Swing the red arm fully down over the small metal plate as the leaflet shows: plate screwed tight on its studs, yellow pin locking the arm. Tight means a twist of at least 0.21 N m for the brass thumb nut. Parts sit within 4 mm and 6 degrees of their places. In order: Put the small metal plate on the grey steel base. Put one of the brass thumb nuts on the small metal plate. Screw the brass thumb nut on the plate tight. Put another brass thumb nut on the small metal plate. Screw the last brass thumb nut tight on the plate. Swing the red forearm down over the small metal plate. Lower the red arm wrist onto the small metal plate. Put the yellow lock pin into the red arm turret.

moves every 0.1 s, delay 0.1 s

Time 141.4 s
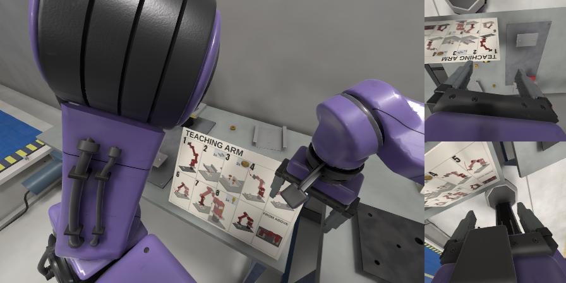C544 R543588295500600500576500435094e599537232 L477574367500600500424500565094e488510284 E541544

hold
R500497500 L500497500
R500491500e500491500 L500491500e500491500
R500482500e500482500 L500482500e500482500
R500474499e500475500 L500474500e500475500
R500469499e499472499 L500469499e499474499
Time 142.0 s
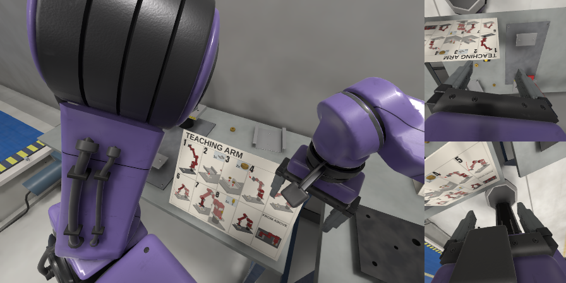C544 R543588295500600500576500435094e599538232 L477574367500600500424500565094e488511284 E541544

R500470500e499473499 L500470499e499474499
R500473500e499474500 L500473500e499475500
R500477500e500476500 L500477500e500476500
R500479500e501477501 L500479500e500476500
R500484500e502480501 L500484500e502478501
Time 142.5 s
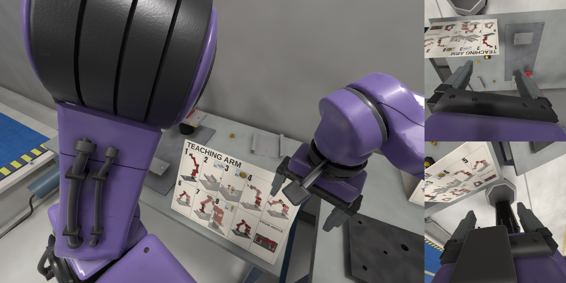C544 R543587295500600500576500434094e599537232 L477573367500600500424500565094e488511284 E541544

hold
hold
hold
hold
hold
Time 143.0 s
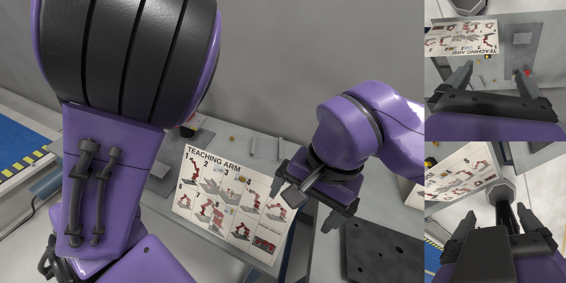C544 R543588295500600500576500435094e599537232 L477574367500600500424500565094e488510284 E541544

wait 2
L500502498498501500500
L500507494495502501500
L500513489490504502500e492498510
L501519484485506503500e486497515
L500522479480509504500e481496521
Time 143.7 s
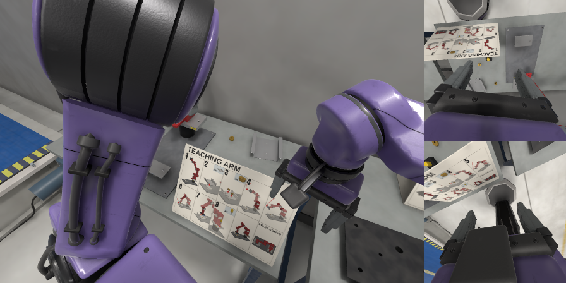C544 R543588295500600500576500434094e599537232 L477577365499600494426503567094e487510285 E541544

L499523475476512505500e478497526
L498522472473515506500e474499530
L497519471471518507500e469501534
L494514474472522508500e465504536
L491508480474526508500e462507538
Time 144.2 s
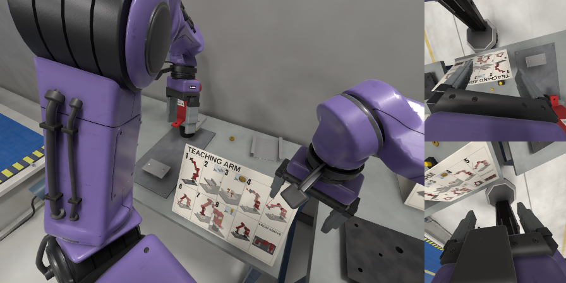C544 R543588295500600500576500435094e599537232 L476587353486590459439525575094e477509297 E541544

L489503488477530508500e458511538
L488499499482533507500e455515539
L490497510488536504500e453520538
L496498517492539499500e453525536
L507501517494541492500e455530533
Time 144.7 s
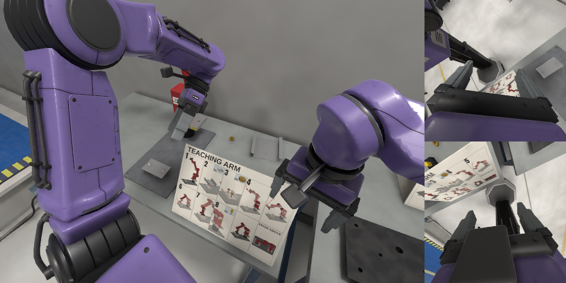C544 R543588295500600500576500434094e599537232 L472588349452570447474547585094e457514314 E541544

L519505510493543484500e459532529
L531507496489545477500e463533524
L539506481486547472500e468532520
L542503469484548470500e471530516
L541499462484548469500e474528513
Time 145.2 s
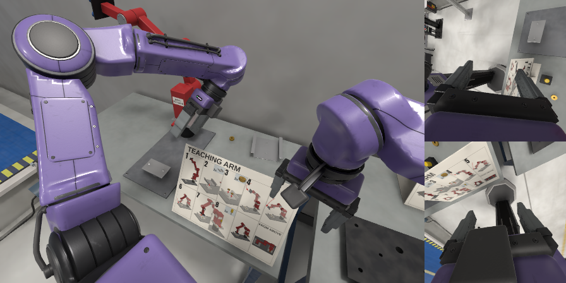C544 R543588295500600500576500435094e599537232 L481590351445579475546554571094e439528327 E541544

L536494461487547470500
L529490463490544472500
L522487466494540474500
L517485471496535477500
L513485475499531480500
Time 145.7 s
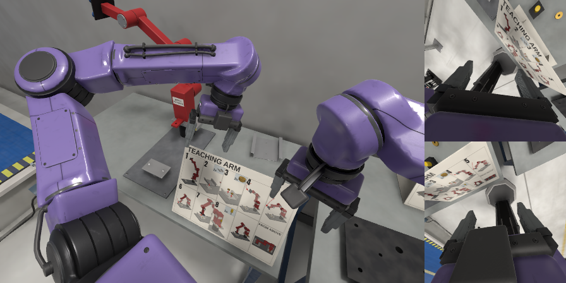C544 R543588295500600500576500435094e599537232 L496587336473596491596528508094e428541331 E541544

L509487479501526483500
L506489484502521486500e488516501
L504491488502516489500e491514501
L503493492501510493500
L502497495501506496500
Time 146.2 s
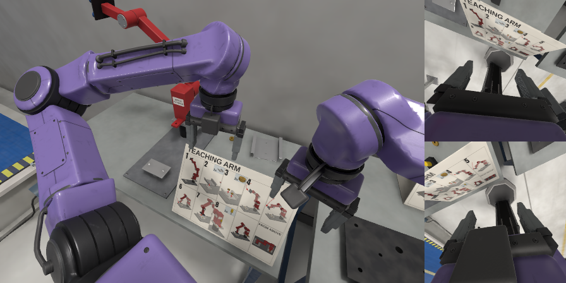C544 R543588295500600500576500434094e599537232 L501581327497600499595503469094e422548332 E541544

L501499498
hold
hold
hold
Re496491496
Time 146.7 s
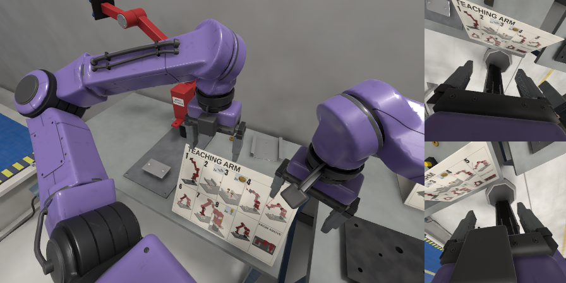C544 R543588295500600500576500434094e599537232 L501581326500600500593500464094e421549331 E541544

Re490480491
Re484472487
Re480470486
Re478470486
Re479474488
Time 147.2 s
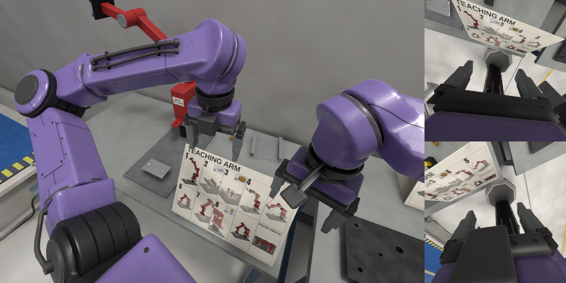C544 R543588295500600500576500435094e594529228 L501580326500600500593500464094e421549331 E541544

hold
hold
hold
hold
B500500502
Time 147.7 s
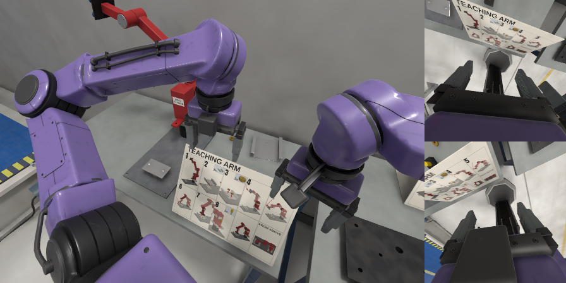C544 R543588295500600500576500435094e589522225 L501581326500600500593500464094e421549331 E541544

B500500507
B500500515
B500500523
B500500531
R499500501 L498500500 B500500538
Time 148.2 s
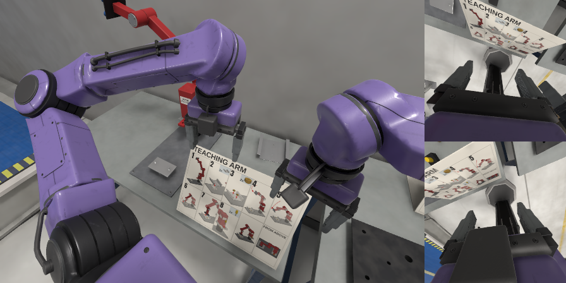C544 R543588295500600500576500435094e589522224 L501580326500600500593500464094e422549332 E541544

B500500545
R499500500 B500500551
B500500557
B500500563
B500500568
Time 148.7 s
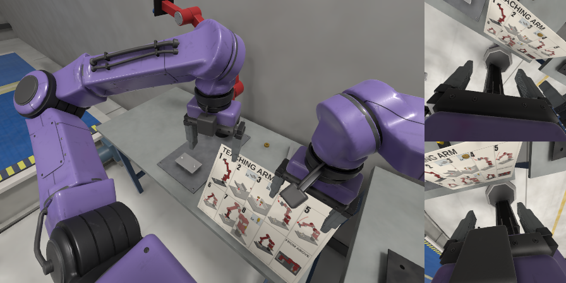C544 R543588295500600500576500435094e589522223 L501581326500600500593500464094e423549333 E541544

R499499500 L499499500500499500500 B500500572
B500500575
B500500579
B500500581
B500500583
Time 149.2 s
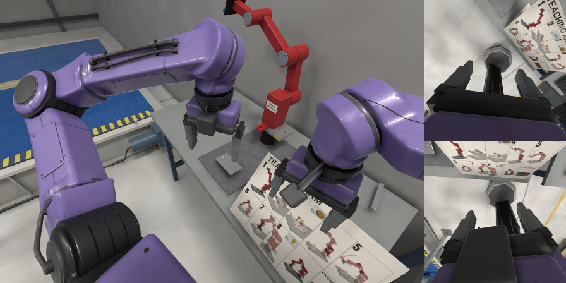C544 R543588295500600500576500435094e589522222 L501580326500600500594500465094e424549333 E541544

B500500584
B500500584
B500500583
B500500581
B500500579
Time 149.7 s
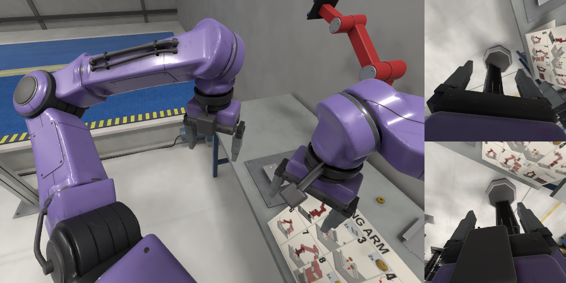C544 R543588295500600500576500435094e589522222 L501580326500600500594500465094e424549333 E541544

B500500577
B500500574
B500500569
B500500563
B500500558
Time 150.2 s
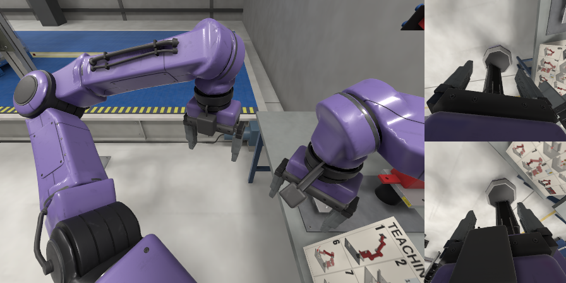C544 R543588295500600500576500434094e589522223 L501580326500600500594500465094e423549333 E541544

B500500552
B500500546
L501500500 B500500539
B500500532
R501500499 B500500524
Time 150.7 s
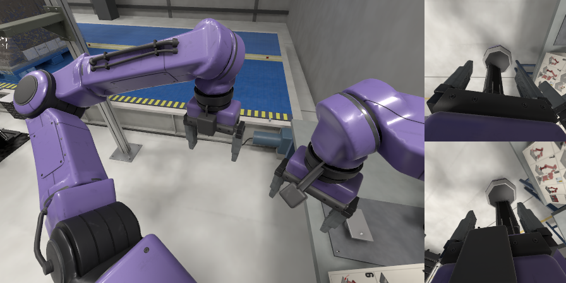C544 R543588295500600500576500435094e589522224 L501580326500600500594500465094e422549332 E541544

L501500499 B500500517
R502500499 L502500499500501500500 B500500509
B503500503
B512500500
B526500499
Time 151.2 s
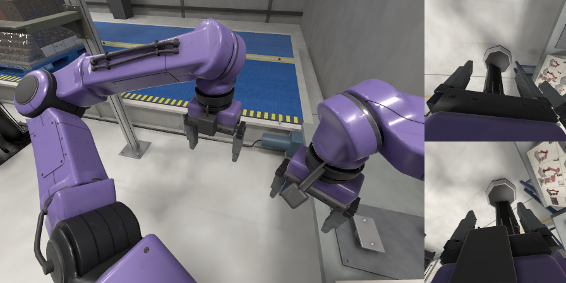C544 R543588295500600500576500434094e589522225 L501580326500600500593500464094e421549332 E541544

B539500500
B549500500
B557500500
B561500501
B562500501
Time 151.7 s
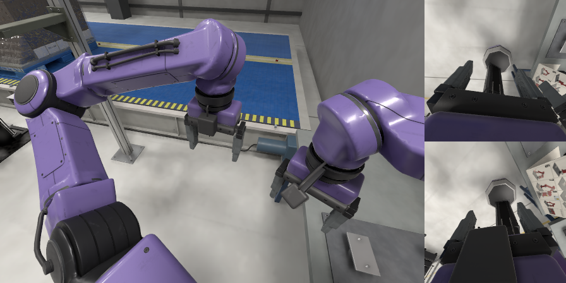C544 R543588295500600500576500434094e587522222 L501580326500600500593500464094e418549329 E541544

B560500501
B555500501
B546500501
B536500501
B523500500
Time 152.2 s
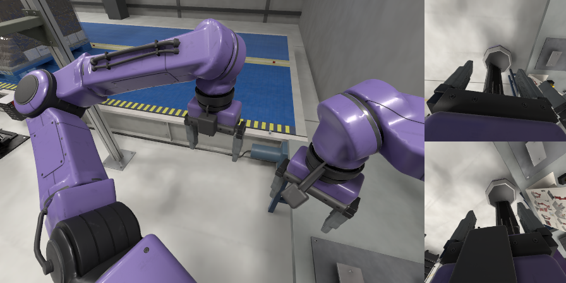C544 R543589294500600500576500435094e587522223 L501581326500600500593500464094e418549329 E541544

B510500500
B502500496
B502500488
B505500478
B508500470
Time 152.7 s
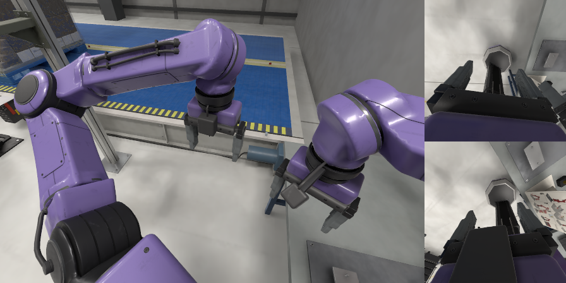C544 R543588295500600500576500434094e590522227 L501580326501600500593500464094e421549332 E541544

L505501503 B511500462
B513500454
B515499447
B516499440
R501500498 B518499435
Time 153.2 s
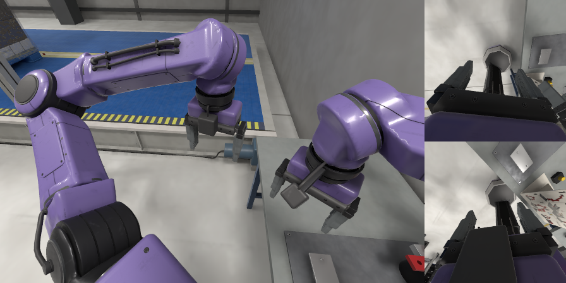C544 R543588295500600500576500434094e589522227 L501580326500600500593500464094e418549329 E541544

L502500500 B519499430
B521499426
B522498422
B522498419
B522498418
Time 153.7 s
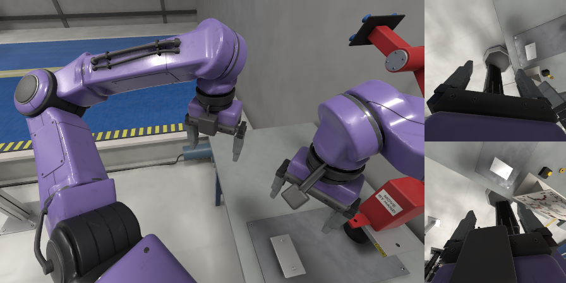C544 R543588294500600500576500434094e588522227 L501580326500600500593500464094e417549328 E541544

B523498419
B523498419
B523498420
B522498422
B521498425
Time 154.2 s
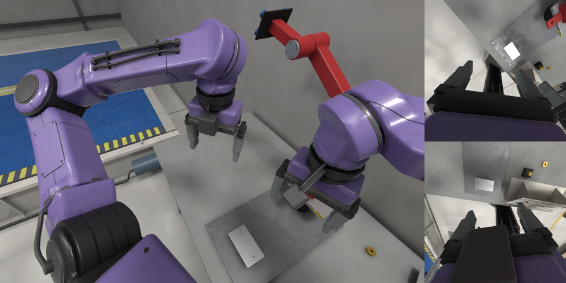C544 R543588294500600500576500434094e588522227 L501580326500600500593500464094e417549328 E541544

B520498429
B518498434
B516499440
B515499446
B514499453
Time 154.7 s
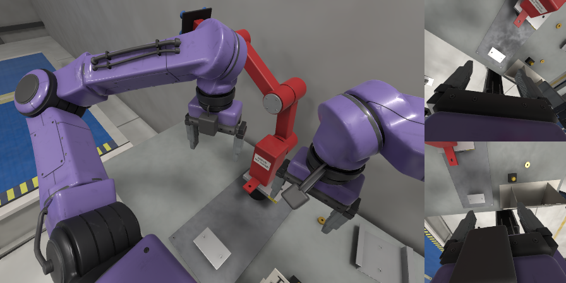C544 R543588294500600500576500435094e588522226 L501580326500600500593500464094e418549329 E541544

B511499460
L499500500 B509499468
B506499476
R498499500 B504499485
B502499493
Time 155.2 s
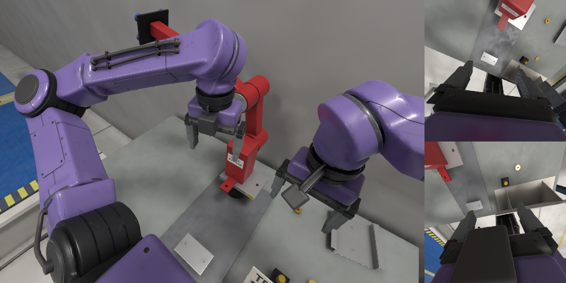C544 R543588294500600500576500435094e589522225 L501580326500600500593500464094e420549331 E541544

L498500499
hold
hold
hold
B500500500 E499500
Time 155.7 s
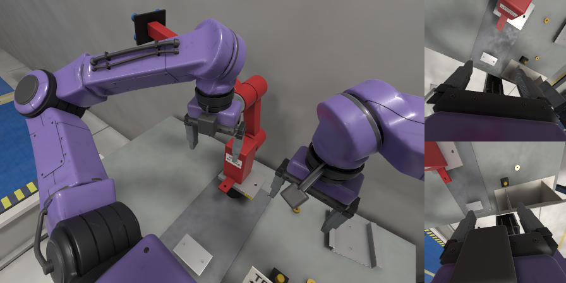C544 R543588295500600500576500435094e589522225 L501580326500600500593500464094e421549331 E541544

E486501
E459503
E425505
E393507
E371508
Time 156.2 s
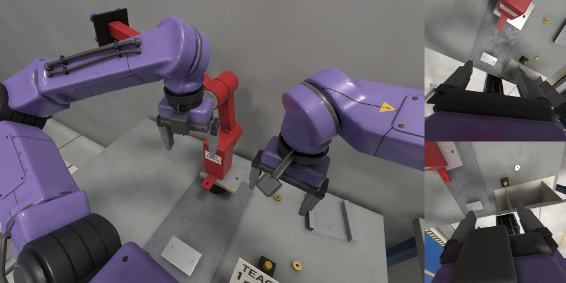C545 R530588302500600500587500451094e588522243 L482580324500600500599500483094e402549314 E530545

E360509
E363509
E380508
E409506
E445503
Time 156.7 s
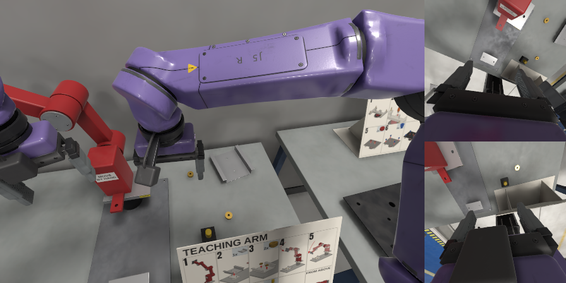C548 R476587304500600500598500519094e559521297 L426579291500600500586500551094e372548231 E490548

hold
hold
hold
hold
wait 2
R503505506500505501460 L504506506501500500460
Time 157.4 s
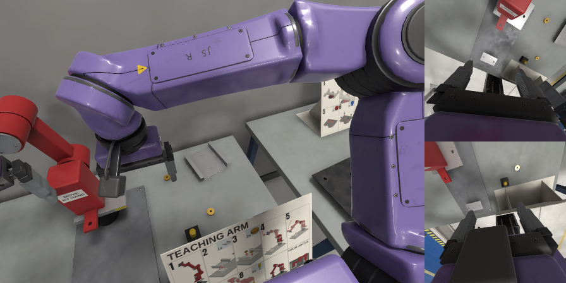C548 R467587300500600500595500532094e550521305 L418579280500600500578500562094e373548213 E482548

R506510515501513502460 L510514513502500501460
R512520529501524503465 L518526525504500502471
R517528542502533504500 L526537535506500502500
R520534551502540506500 L531545543508500502500
R521536554501544507500 L534549546508501502500
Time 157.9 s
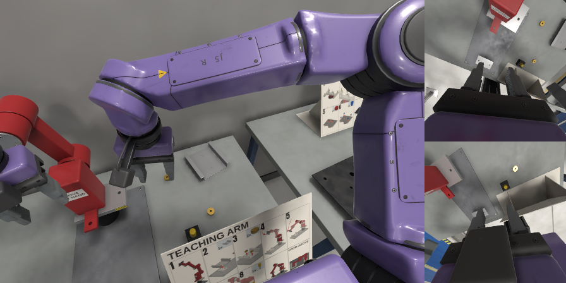C548 R470593309497600502600503506050e555523308 L424587288498600504578499562050e374546221 E482548

R522537555500545508500e522515512 L534550547509501503500e513500553
R522538555500545508500 L534550547509501503500
R522537555499545508500 L535549548510501502500
R522537555499546509500 L535549548510500502500
R522537556498546509500 L534547550510500502500e528515555
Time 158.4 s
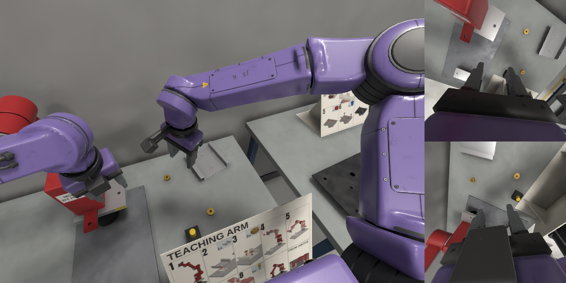C548 R479610334488599507579513441050e564531314 L438610309493598516579496561050e380545245 E482548

R522538555497545510500 L534545552510500502500
R521539554496544511500 L534542555509501502500
R521541553496544511500 L534541556509501502500
R521542553495545511500 L534540557510501503500e542527543
R522542552495545512500 L533540556510500503500e544532539
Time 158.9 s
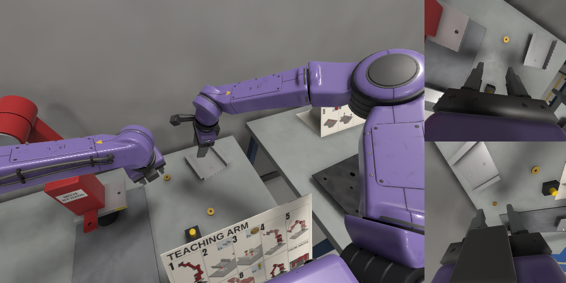C548 R489628359480597512518516403050e570543320 L454630333489595528579491560050e396553269 E482548

R521542552494544513500 L533539556510500503500e548534535
R521542552493543513500 L533539557509500502500e551536530
R521542552492543514500 L533539557510501502500e554538525
R521542551492542514500 L533539555510501502500
R518541545493537513500 L529538548509501503500
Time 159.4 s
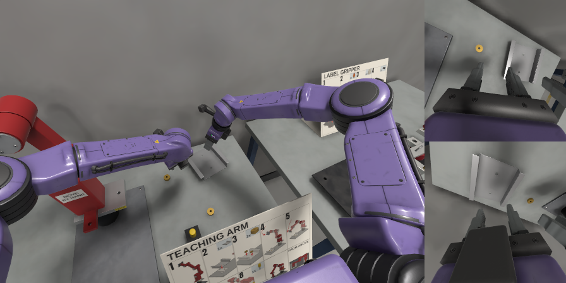C548 R498648382472594518450501414050e572558325 L468648359485590540580488559050e418568285 E482548

R514539536494530510500 L523536539507501502500
R509535523496520507500 L515533526505500501500
R504530513498511504500 L507529514e526527498
R500522505 L502522505503500500500e513519498
R499515502 L500515501e504514498
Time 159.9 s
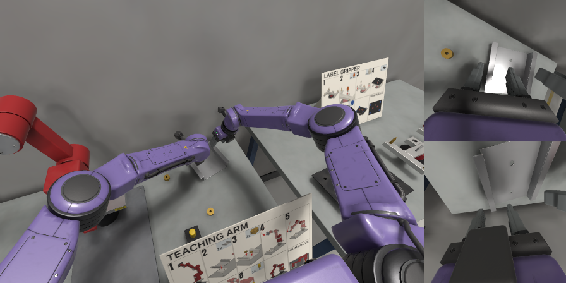C548 R504665397467592521419484443050e568574327 L478665375482586547581485557050e439584288 E482548

L500508500e501508499
R499503500 Le501503500
L500501500
hold
L499500500
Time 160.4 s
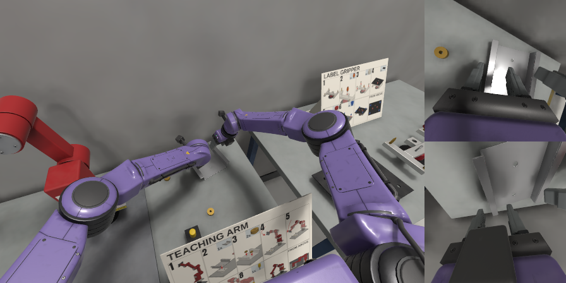C548 R504669398467592522419484443050e567578327 L478669375482585549581484557050e441588288 E482548

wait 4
L499500500
hold
hold
hold
R500503499 L500503499
R500508499 L501508499
R500515499 L501515499
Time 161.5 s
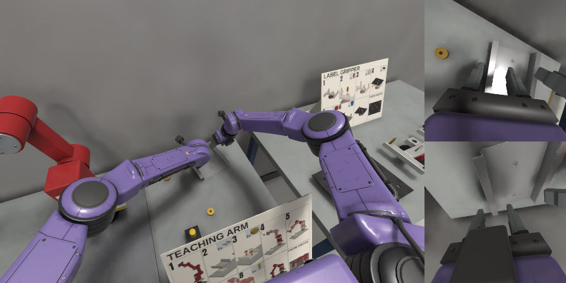C548 R504670398467592522419484443050e567578327 L478669375482585549581484557050e441588288 E482548

R500521500 L501520499499500500500
R500523500 L500523499
R501522500 L500522499
R500517500501500500500 L500517499
R500511500 L500511499
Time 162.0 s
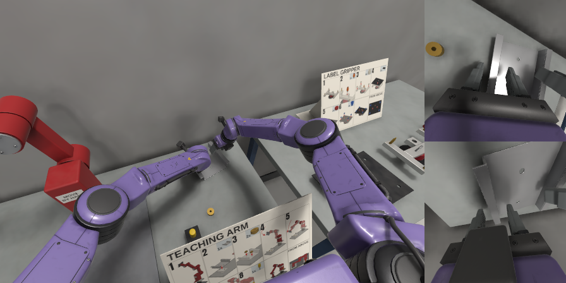C548 R504678397467592522419484444050e564584327 L478678375482586548581485557050e445594286 E482548

R500506500 L500505500
L500502500
hold
hold
hold
